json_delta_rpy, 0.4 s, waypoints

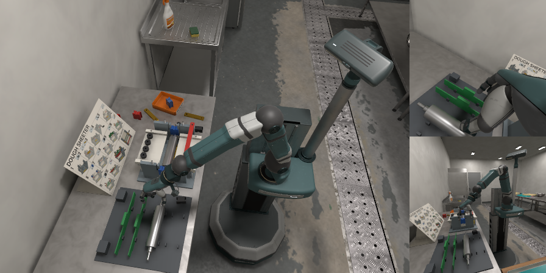R 314 -509 240, 32 0 -95, 1 -100 0, 44, tips 15 6 124, 15 87 126, 7 44 74. Base. Camera 731 -262 1305, -59 -6 -80, -13 99 2

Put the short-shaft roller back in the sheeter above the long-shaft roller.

{"arm": {"position": {"x": -1.3, "y": 0.1, "z": 0.5}, "rotation": {"roll": 0.0, "pitch": -0.1, "yaw": 0.0}, "index": {"index_x": 0.0, "index_y": 0.2, "index_z": 0.0}, "middle": {"middle_x": 0.0, "middle_y": -0.3, "middle_z": -0.3}}, "base": {"forward": 34.0, "left": 0.0, "turn_left": 0.0}}
